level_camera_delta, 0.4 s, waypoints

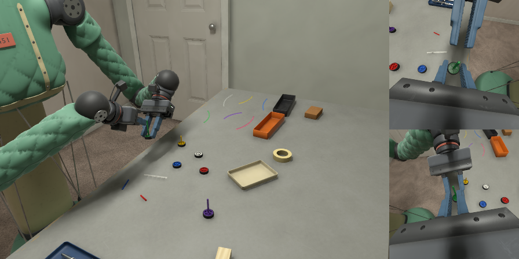R -202 444 899, 42 59 70, 89 -13 -43, 13. L -183 502 920, -30 61 -73, -87 13 47, 29. Camera 1376, -3 47 88, 100 6 0

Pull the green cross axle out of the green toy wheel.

R514522526501500501500 L499501500500500500471
